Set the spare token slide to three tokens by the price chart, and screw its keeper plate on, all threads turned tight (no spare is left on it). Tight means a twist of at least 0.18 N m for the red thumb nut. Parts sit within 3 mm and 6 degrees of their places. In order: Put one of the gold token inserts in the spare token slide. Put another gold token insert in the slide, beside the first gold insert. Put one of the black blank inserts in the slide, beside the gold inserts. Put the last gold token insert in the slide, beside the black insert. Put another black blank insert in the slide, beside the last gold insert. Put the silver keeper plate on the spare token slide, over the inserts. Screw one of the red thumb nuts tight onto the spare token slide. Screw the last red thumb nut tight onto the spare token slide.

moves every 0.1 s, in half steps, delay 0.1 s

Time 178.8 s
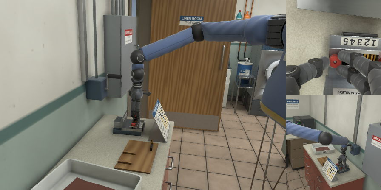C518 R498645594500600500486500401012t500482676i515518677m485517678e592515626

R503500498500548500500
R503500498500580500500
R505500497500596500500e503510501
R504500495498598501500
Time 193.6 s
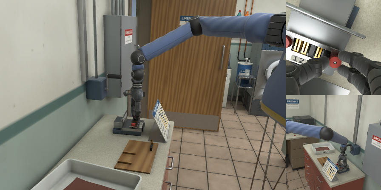C518 R498645592500600500485500599015t500481677i515519678m485519679e588507624

R501498497500592500500t500509496i500492497m500492497
R502498499500600500500t500511496i500491498m500490497e500514500
R502498499500600500500
R502498499500602500500i500493498
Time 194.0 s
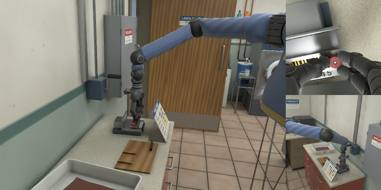C518 R497645592500600500540500592013t500482676i515517677m485518678e588509625

R502498499500602500500e497514499
R502498499500602500500
R502496499500600500500
R502498499498600501500e500512500
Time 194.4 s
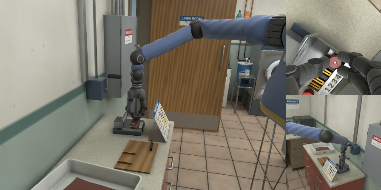C518 R497645592500600500595500532013t500482676i515517678m485518678e589511625

R502498499498602501500
R503498498500602500500
R503498498499600498500
R503498498499600498500e499510498
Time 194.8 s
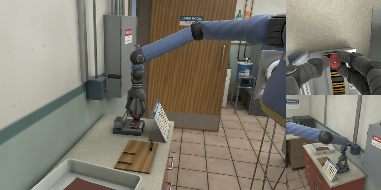C518 R497646593500600500595500469013t500482676i515517678m485518678e590514626

R503498498500600500500
R503496498500600500500
R503496498498602501500
R505498497498602501500e500512500
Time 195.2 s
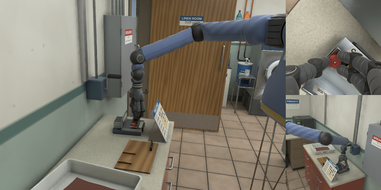C518 R497645593500600500542500409013t500482676i515517678m485518678e591516626

R505498497500600500500
R502496496500600500500
R502498496500598500500e496510498
R502498496498596501500
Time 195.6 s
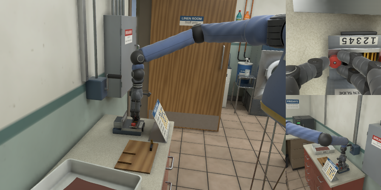C518 R498646593500600501470501405013t500482676i515517678m485518678e592518626

R502496496498596501500
R502496496498598501500
R502498496500598500500e499508498
R502498496500596500500
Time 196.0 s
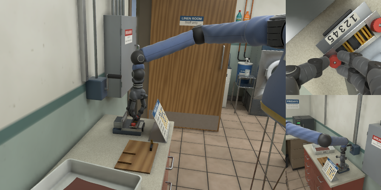C518 R498646593500600500415500447013t500482676i515517678m485518678e593520627

R501496494498596501500
R501498494498596501500
R502496496498598501500e493508497
R501496494500598500500
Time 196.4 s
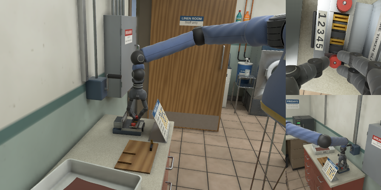C518 R498646592500600500400500506013t500482676i515516678m485518678e594521627

R500496496500594500500
R501498497498580501500
R501498497498562501500
R503496498500536500500
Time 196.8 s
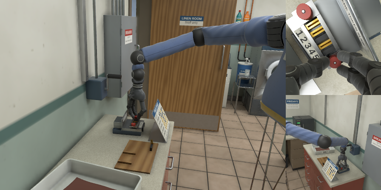C518 R498646592500600500429500570013t500482676i515516678m485518678e594523627

hold
Rt500509496i500495498m500493497
hold
R502496499500502500500t500507498i500496499m500494498
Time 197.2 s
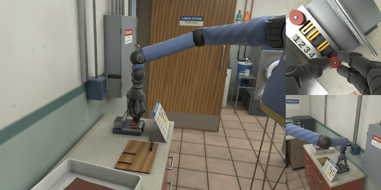C518 R498646592500600500436500577013t500482676i515517678m485518678e594523627

R502496499500508500500t500502499i500498499m500498499
R502494499500512500500t500499500i500501500m500501500
R503492498500500500500t500498500i500502500m500502500
R503488498501478502500t500497500i500503500m500503500e494492499
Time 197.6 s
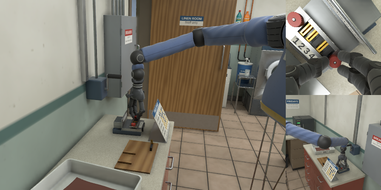C518 R498645592500600500440500580015t500481676i515518678m485519678e594523626

R503484498501446502500t500497500i500503500m500503500e498486501
R503484498500418500500
R504486500502404499500t500498500i500502500
R502486499500402500500
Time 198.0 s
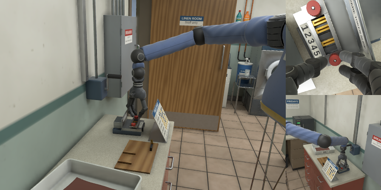C518 R498643592500600500412500547022t500477677i515521678m485522678e594521627

R502488499500402500500e497490499
R502492499500402500500i500501500e497490499
R500494500503402501500e491492496
R503496501503402501500
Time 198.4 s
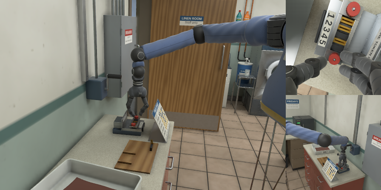C518 R498642593500600500403500477023t500476677i515522678m485523678e594519627

R500494500500402500500
R502496499500402500500
R500496500501402502500e494494499
R500498500503402501500
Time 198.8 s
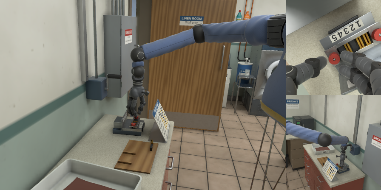C518 R498642593500600500441500419024t500476677i515523678m485523678e594518627

R499496498502402499500
R500496496500402500500
R501496497500402500500e496490498
R502496499501402502500
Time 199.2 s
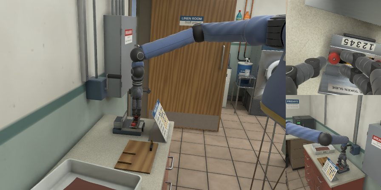C518 R497642593500600500509500400024t500476677i515523678m485523678e593517627

R499496498501402502500
R501498497503402501500
R500496496503402501500e487490494
R501496494500400500500
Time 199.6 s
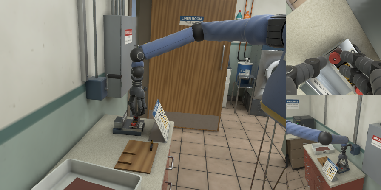C518 R497642593500600500572500431024t500476677i515523678m485523678e592515626

R500496496500402500500
R502498496501402502500
R502496496501402502500e492494498
R504496495502402499500
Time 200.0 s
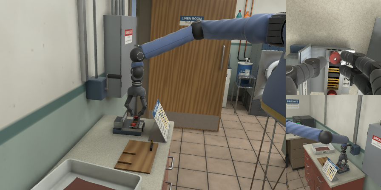C518 R497642593500600500600500496024t500476677i515523678m485523678e591513626

R503494493502402499500
R503494493500402500500e495488496
R504498495501402502500
R502496496501402502500
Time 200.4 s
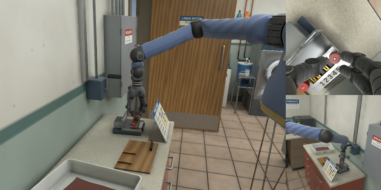C518 R497642592500600500578500563024t500476677i515523678m485523678e590510626

R505498497500402500500
R505500497500404500500e495492496
R503504498501404502500
R503504498501416502500
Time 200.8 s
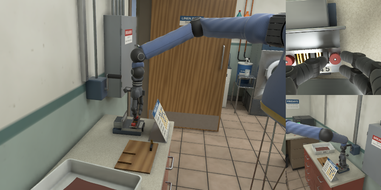C518 R497642592500600500527500596024t500476677i515523678m485523678e590509625

R506506498502432499500
R504502500502458499500
hold
hold
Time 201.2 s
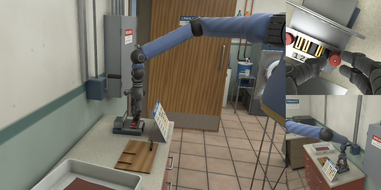C518 R498644592500600500477500597024t500476677i515523678m485523678e589508625

hold
R502504496t500505500i500495500m500495500
R502510496500502500500
R501508497500512500500t500505500i500495500m500495500
R502502499498528501500t500505500i500499500m500499500
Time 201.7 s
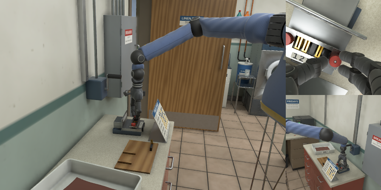C518 R498645592500600500477500597019t500479677i515521678m485521678e588508625

R501498497498556501500t500502499i500499499m500498499e497504499
R501498497500584500500t500506497i500496498m500494497
R501498497500598500500t500510495i500492497m500490496
R502498499500602500500t500510496
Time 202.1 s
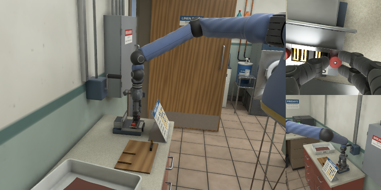C518 R497646592500600500515500599015t500481676i515518678m485519678e588509625

R502496499500602500500e497514499
R502496499500600500500
R502496499500600500500
R502496499500600500500e499510498
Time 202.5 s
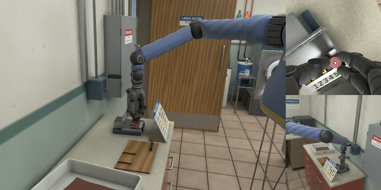C518 R497646592500600500578500563013t500482676i515517677m485518678e589512625

R502496499498600501500
R502496499498602501500
R504496500499602498500
R504496500499602498500e496510498
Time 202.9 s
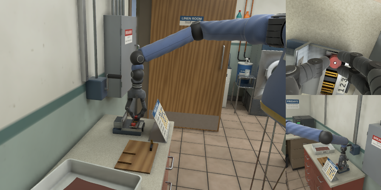C518 R497646593500600500600500494013t500482676i515517677m485518678e590514626

R503496498500600500500
R503496498500600500500
R503496498500602500500
R503496498498602501500e503510501
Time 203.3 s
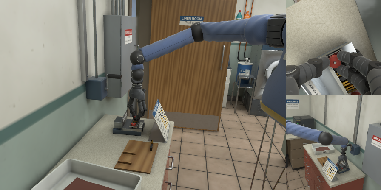C518 R497646593500600500577500436013t500482676i515517677m485518677e591516626

R503496498498602501500
R503496498499600498500
R503496498499600498500
R502496496500598500500e499510498
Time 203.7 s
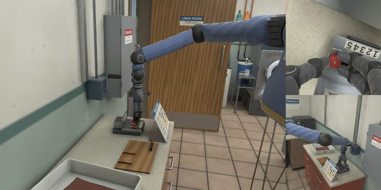C518 R498646593500600500504500400013t500482676i515517677m485518677e592518626

R504496495498598501500
R504496495498598501500
R504496495500596500500e503508501
R502496496500596500500
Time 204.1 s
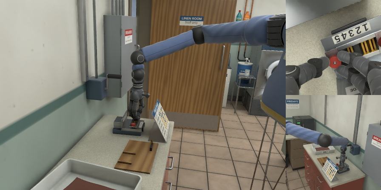C518 R498646593500600500444500417013t500482676i515516677m485518677e593520627

R502496496500598500500
R502496496498598501500
R502496496498596501500e496506498
R502496496498596501500
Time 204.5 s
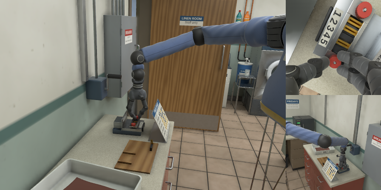C518 R498646593500600500402500482013t500481676i515516677m485518677e594522627

R501496494500598500500
R501496494500598500500
R501496497500586500500
R501496497500570500500e496504498
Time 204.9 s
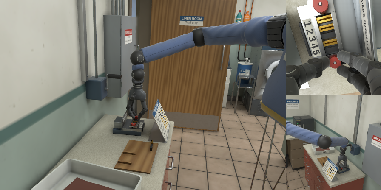C518 R498646592500600500409500542013t500482676i515517677m485518678e594523626

R501496497500546500500
hold
R503496498501506502500
hold
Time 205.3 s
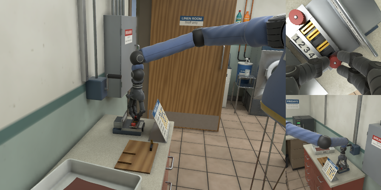C518 R498646592501600500436500577013t500482676i515517677m485518678e594524626

R503496498500500500500
hold
Rt500510496i500495498
R502494499500504500500t500505498i500497499m500496499
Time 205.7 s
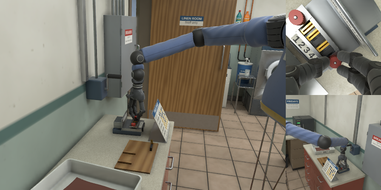C518 R498646592500600500436500577013t500482676i515517677m485518678e594524626

R502492499500514500500t500499500i500501500m500501500
R503490498501508502500t500498500i500502500m500502500
R503488498501488502500t500497500i500503500m500503500
R503486498500458500500t500497500i500503500m500503500
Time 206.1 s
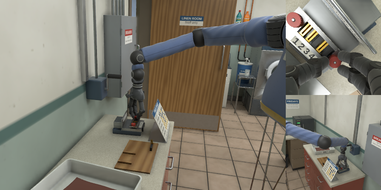C518 R498645592500600500440500580016t500480676i515518677m485520678e594524627

R503486498500426500500m500502500
R502484499500408500500t500498500i500502500m500502500e494492499
R502484499502402499500t500498500i500502500e494486499
R502486499503402501500e494488499
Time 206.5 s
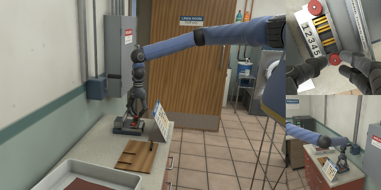C518 R498643592500600500411500545022t500477676i515521677m485522678e595522627

R502490499501402502500e494494499
R503494501500402500500e497494499
R503496501500402500500
R503496501502402499500i500501500
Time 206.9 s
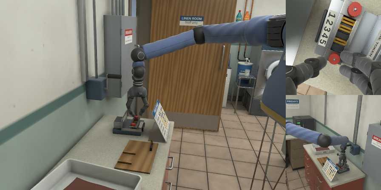C518 R498642593500600500403500475024t500476676i515522678m485523678e595520627

R500498500502402499500
R499496498500402500500
R499496498501402502500e494492499
R500496500501402502500
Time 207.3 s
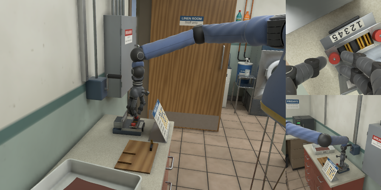C518 R498642593500600500443500418025t500476676i515523678m485523678e594519627

R501496497503402501500
R501496497502402499500
R501496497500402500500e491492496
R499496498500402500500
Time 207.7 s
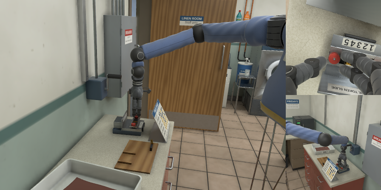C518 R497642593500600500511500401025t500476676i515523678m485523678e593517627

R500496496501402502500
R502498496501402502500
R501496497501402502500e491490496
R501496497502402499500
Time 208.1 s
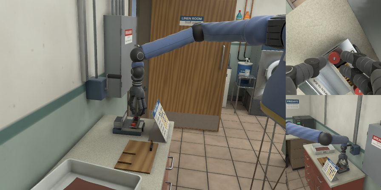C518 R497642593500600500574500433025t500476676i515523678m485523678e592516627

R501496494503402501500
R503498493501402502500
R502496496500402500500
R502494496500404500500e491492496
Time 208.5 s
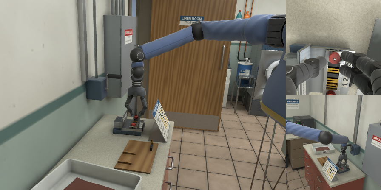C518 R497642592500600500600500498025t500476676i515523678m485523678e591514626

R502496496500402500500
R504496495501402502500
R504496495501402502500e492492498
R504496495501402502500
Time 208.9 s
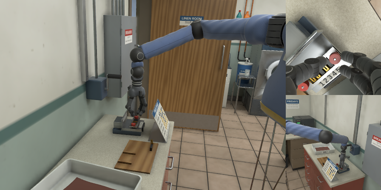C518 R497642592500600500577500564025t500476676i515523678m485523678e591512626

R504498495502402499500
R506502498502402499500
R506506498500410500500e491492496
R504506500500426500500
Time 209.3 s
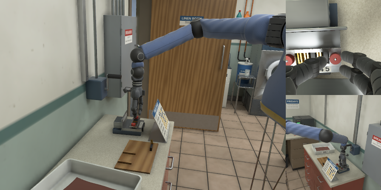C518 R497642592500600500516500599025t500476676i515523678m485523678e590510626

R501502497501448502500
R502500496501474502500
hold
hold
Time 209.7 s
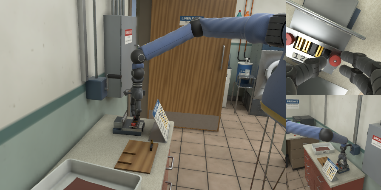C518 R498644592500600500476500597025t500476676i515523678m485523678e589509625

hold
R502504499t500504500i500496500m500495500
R502510499500502500500
R501508497500512500500t500504500m500495500
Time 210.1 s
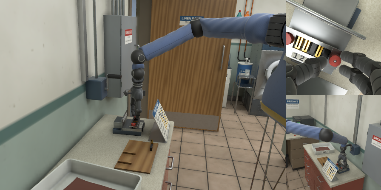C518 R498645592500600500476500597021t500478676i515522678m485521678e589509625

R501500497500528500500t500504500i500496500m500495500
R501498497500558500500t500504500i500496500m500499500
R501498497500584500500t500499500m500500499
R501498497500598500500t500501499i500501500m500497499e499510498
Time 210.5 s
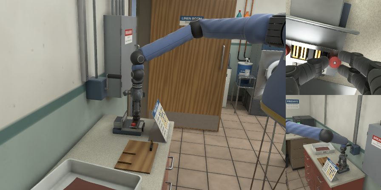C518 R497646592500600500498500600015t500481677i515518678m485519679e589510625

R501498497498600501500t500506498i500497499m500493498
R502496499498602501500t500511496i500494498m500489497
R502496499500602500500t500511496i500492497m500488496
R502496499500602500500e493512497
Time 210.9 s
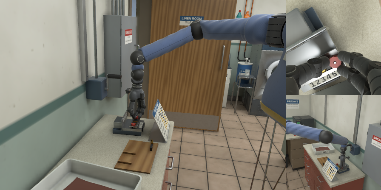C518 R497646592500600500572500570013t500482676i515517678m485518678e590513625

R502496499500600500500
R502496499498600501500m500490497
R502496499498600501500
R502496499499602498500e499510498
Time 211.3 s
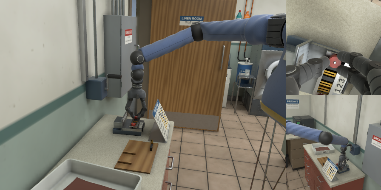C518 R497646593500600500599500513013t500482676i515517677m485517678e591515626

R502496499499602498500
R502496499500600500500
R503496498500600500500e499512498
R504496500500602500500
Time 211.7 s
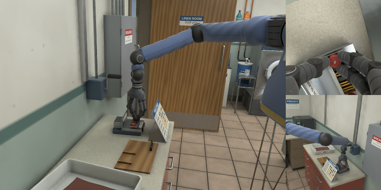C518 R497646593500600500582500443013t500482676i515517677m485517678e591517626

R503498498498602501500
R503496498498600501500e500510500
R503496498500600500500
R503496498500600500500
